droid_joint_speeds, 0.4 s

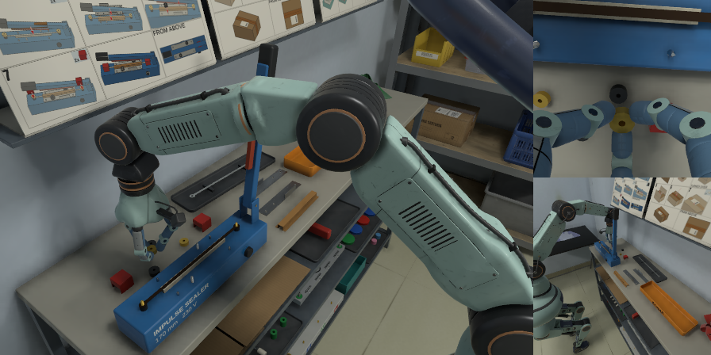R joints -16 31 68 -4 70 -46, 557 159 928, 0 -1 -100, 45 89 -1, 15, tips 0 -15 146, 13 8 146, -14 8 147. Torso joints 165. Base. Camera 51 494 1489, 47 -68 -57, -82 -58 1

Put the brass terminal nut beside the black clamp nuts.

[0.15, 0.20, -0.20, 0.01, -0.01, 1.79, 1.00, 0.000, 0.000, 0.000, 0.000, 0.000, 0.000, 0.000, 0.000, 0.000, 0.000, 0.000, 0.000, 0.000]
